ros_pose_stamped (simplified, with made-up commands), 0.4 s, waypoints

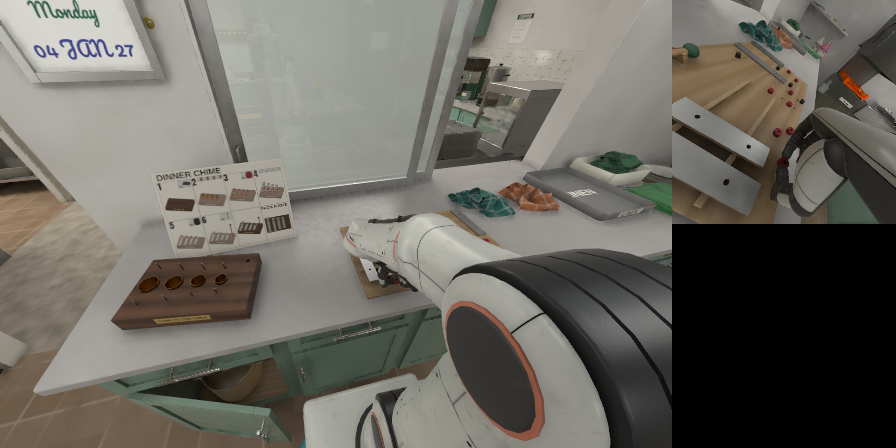R 415 -154 945, -1 -3 -100, 2 -100 3, 5, tips 24 46 154, 25 83 157, 9 62 93, -14 58 83, -30 58 75. Base. Camera 24 138 1563, 75 -17 -64, -21 -98 0
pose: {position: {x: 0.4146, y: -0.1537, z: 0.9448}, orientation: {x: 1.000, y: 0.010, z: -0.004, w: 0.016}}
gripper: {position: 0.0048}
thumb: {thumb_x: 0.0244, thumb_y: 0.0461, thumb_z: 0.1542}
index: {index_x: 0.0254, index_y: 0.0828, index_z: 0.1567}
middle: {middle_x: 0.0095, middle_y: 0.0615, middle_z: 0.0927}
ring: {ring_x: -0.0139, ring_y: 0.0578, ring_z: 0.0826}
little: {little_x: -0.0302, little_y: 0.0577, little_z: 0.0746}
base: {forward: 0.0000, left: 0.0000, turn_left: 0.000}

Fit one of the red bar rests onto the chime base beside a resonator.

pose: {position: {x: 0.4219, y: -0.0860, z: 0.9928}, orientation: {x: 0.999, y: 0.036, z: -0.006, w: 0.014}}
gripper: {position: 0.0000}
thumb: {thumb_x: 0.0245, thumb_y: 0.0491, thumb_z: 0.1532}
index: {index_x: 0.0256, index_y: 0.0791, index_z: 0.1551}
middle: {middle_x: 0.0095, middle_y: 0.0625, middle_z: 0.0916}
ring: {ring_x: -0.0146, ring_y: 0.0591, ring_z: 0.0817}
little: {little_x: -0.0305, little_y: 0.0583, little_z: 0.0751}
